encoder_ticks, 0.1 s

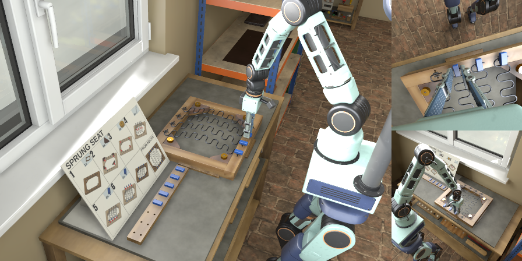R joints 13 34 -17 125 22 25 -47, 370 -182 82, -1 0 -100, 1 100 0, 24. Torso joints 413. Base. Camera 115 1137 1070, 28 -75 -60, -92 -38 5
2199,2434,1857,3469,2300,2327,1508,24,413,0,0,2048

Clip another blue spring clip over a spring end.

2193,2426,1852,3471,2296,2333,1513,24,413,0,0,2048
